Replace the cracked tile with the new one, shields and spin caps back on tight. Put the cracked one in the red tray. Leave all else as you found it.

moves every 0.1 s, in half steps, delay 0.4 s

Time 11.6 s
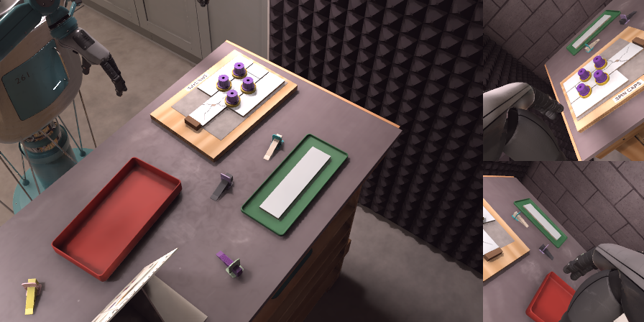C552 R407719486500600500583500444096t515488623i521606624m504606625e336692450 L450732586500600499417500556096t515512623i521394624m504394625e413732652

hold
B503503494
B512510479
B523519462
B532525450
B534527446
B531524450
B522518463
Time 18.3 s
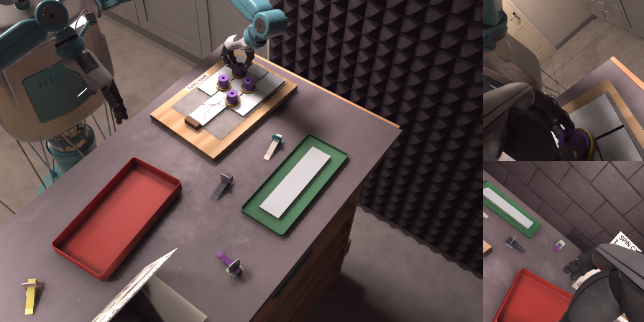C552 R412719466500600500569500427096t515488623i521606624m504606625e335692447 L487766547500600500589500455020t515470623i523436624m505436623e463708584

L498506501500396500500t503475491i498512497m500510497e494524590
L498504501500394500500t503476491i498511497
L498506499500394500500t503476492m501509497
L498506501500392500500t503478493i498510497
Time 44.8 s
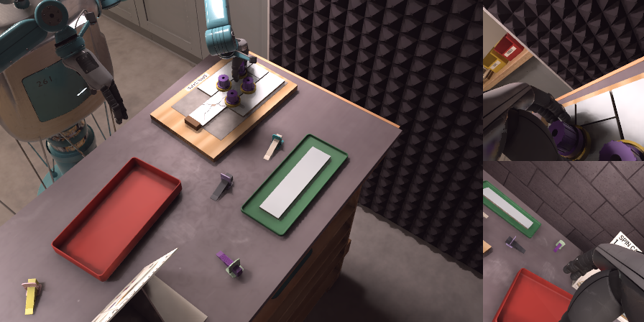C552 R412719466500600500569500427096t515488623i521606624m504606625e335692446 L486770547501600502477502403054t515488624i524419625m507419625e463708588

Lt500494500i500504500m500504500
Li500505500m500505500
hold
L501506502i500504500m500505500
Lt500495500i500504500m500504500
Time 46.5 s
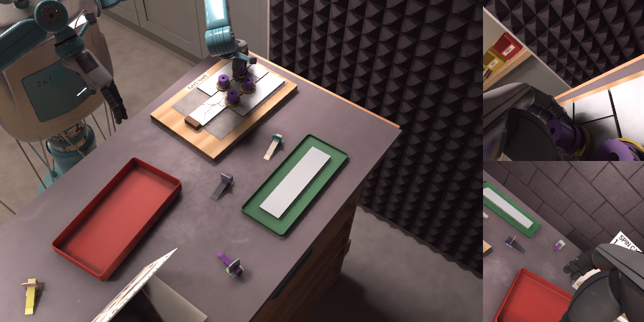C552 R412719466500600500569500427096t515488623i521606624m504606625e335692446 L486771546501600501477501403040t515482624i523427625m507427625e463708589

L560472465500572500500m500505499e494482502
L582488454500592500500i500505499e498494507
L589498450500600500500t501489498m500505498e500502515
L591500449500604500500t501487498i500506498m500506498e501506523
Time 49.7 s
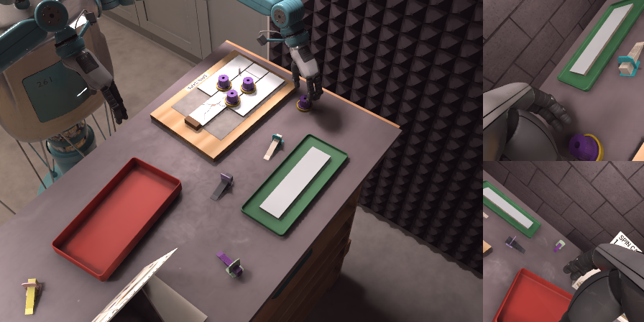C552 R412719466500600500569500427096t515488623i521606624m504606625e335692446 L531764519501600498444502583049t514486624i524422625m507422626e465719587

L445502512501570504500t500499500e498514515
L449504511501592504500e505518490
L451502511501604502500e509510468
L451500511501608502500
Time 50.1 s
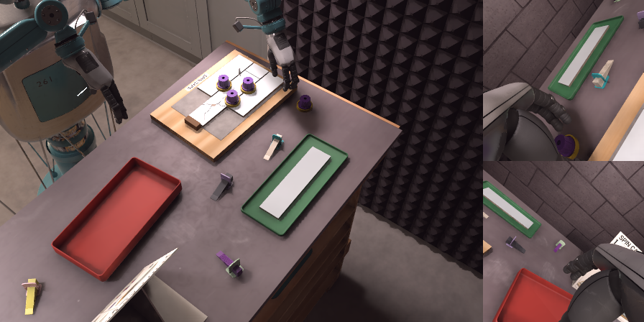C552 R412719466500600500569500427096t515488623i521606624m504606625e335692446 L514758524502600499451502587050t515486624i524422625m507421626e462715604

L451500511501610502500
L450502509501610502500
L450502509501608502500
L449500511501608502500e501494427
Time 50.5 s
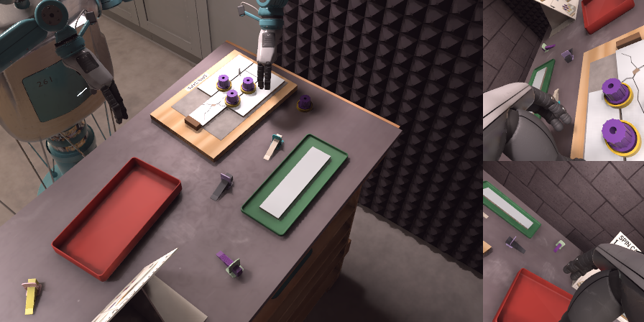C552 R412719466500600500569500427096t515488623i521606624m504606625e335692446 L504759527501600500516500599049t515485624i524422625m507421626e463717604

L449500511501606502500e497492436
L450500509501604502500e496492445
L452502508501602502500e492470454
L454502508501598502500e488450466
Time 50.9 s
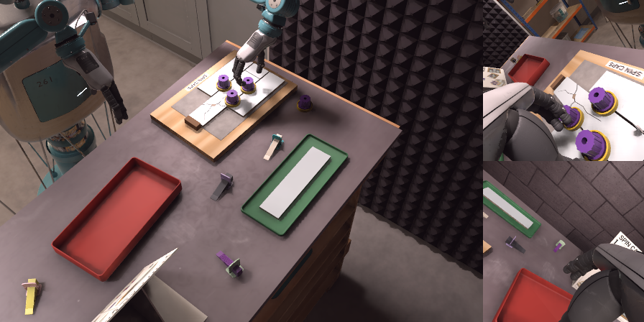C552 R412719466500600500569500427096t515488623i521606624m504606625e335692446 L493759529500600500582500558049t515485624i524422625m507421626e465718590

L457500509501590502500e485440477
L461500510500582500500e488452487
L469500507500566500500e489468493
L482498503500536500500
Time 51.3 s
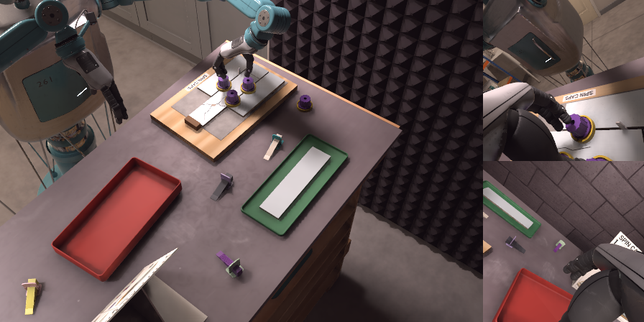C552 R412719466500600500569500427096t515488623i521606624m504606625e335692446 L483759532500600500599500485049t515485624i524422625m507421626e464715579

hold
hold
hold
L500510500t500496500i500504500m500504500
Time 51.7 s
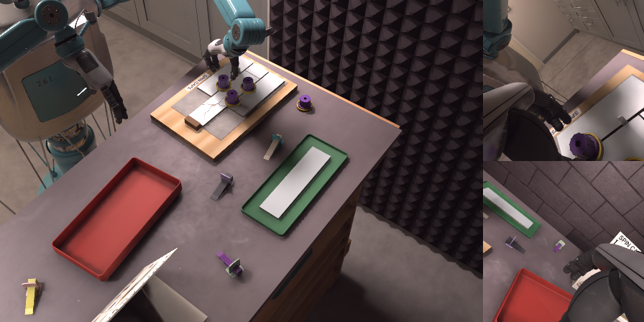C552 R412719466500600500569500427096t515488623i521606624m504606625e335692446 L475759534500600500577500436049t515485624i524422625m507421626e461705576

L499520502t500490500i500510500m500510500
L501524502t500488500i500512500m500513500
L501524502t500489500i500511500m500512500
L500522500t500495500i500505500m500506500
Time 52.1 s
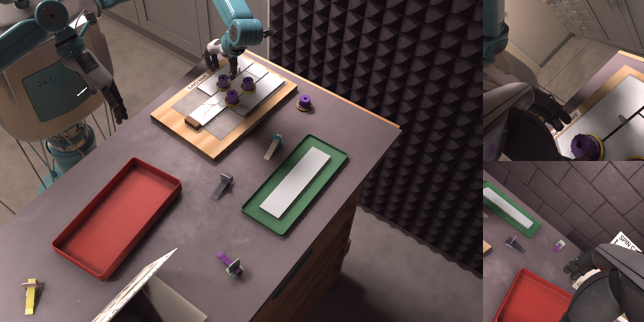C552 R412719466500600500569500427096t515488623i521606624m504606625e335692446 L475759534500600499576499435049t515485624i524422625m507421626e461704576

L500516500t500497500i500504500m500501500
L499512498t501489497i499506498m499506497
L499508498t502477492i498511496m499512494
Lt502473490i498513496m499514494
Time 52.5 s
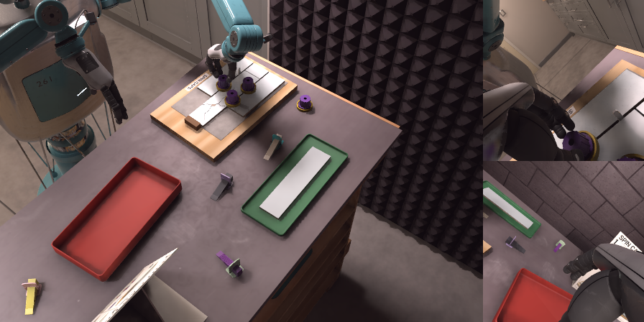C552 R412719466500600500569500427096t515488623i521606624m504606625e335692446 L475764534500600500576500435024t515474625i524435626m507434626e462707577

L499504498500496500500t502475491i498512496
L499504498501494502500t502475491i498513496
L499504498501488502500t502476491i497512496
L499504498500470500500t501478492m500513495e502500508
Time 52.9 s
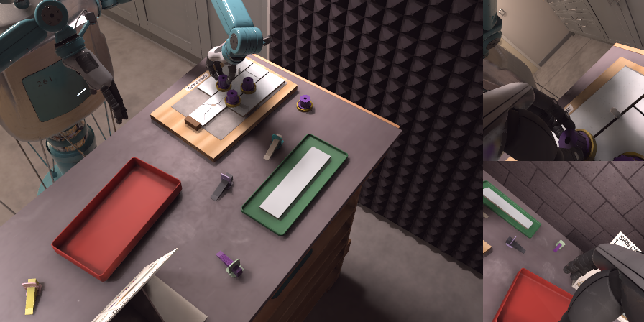C552 R412719466500600500569500427096t515488623i521606624m504606625e335692446 L475765534500600500576499435021t516472624i524436625m506436625e462707577

L499504498500450500500t501479493i498510497m500512496
L499504498500426500500t501480494m499511496
L499504498500404500500t501480494
L500504500500394500500t501481494i498509497m499511496
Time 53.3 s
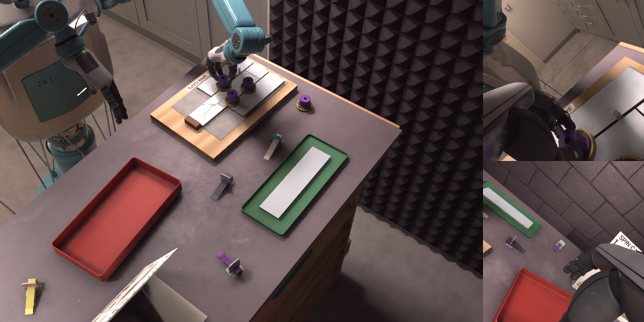C552 R412719466500600500569500427096t515488623i521606624m504606625e335692446 L475766534500600500581500441020t516471624i524436625m506435625e462708577

L500504500500394500500t501482495m500510497e499522594
L501504498500394500500
L502504499500392500500t502481494
L502504499499392498500
